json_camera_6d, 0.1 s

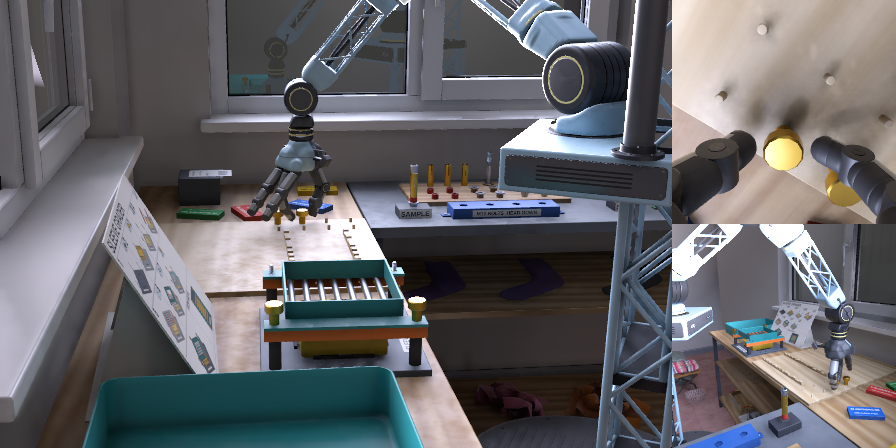R -84 -34 2224, 0 96 28, -78 17 -60, 41, tips 0 -33 176, 30 125 157, 0 31 178, -30 124 157. Base. Camera 627, 0 -96 -28
{"arm": {"position": [-0.084, -0.034, 2.224], "rotation": [0.625, 0.218, -0.749, -0.781, 0.170, -0.602], "gripper": 0.041, "thumb": [0.000, -0.033, 0.176], "index": [0.030, 0.125, 0.157], "middle": [0.000, 0.031, 0.178], "ring": [-0.030, 0.124, 0.157]}, "base": [0.000, 0.000, 0.000]}

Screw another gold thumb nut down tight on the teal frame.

{"arm": {"position": [-0.084, -0.034, 2.224], "rotation": [0.625, 0.218, -0.749, -0.780, 0.169, -0.602], "gripper": 0.027, "thumb": [0.000, -0.026, 0.176], "index": [0.030, 0.124, 0.157], "middle": [0.000, 0.022, 0.178], "ring": [-0.030, 0.125, 0.157]}, "base": [0.000, 0.000, 0.000]}
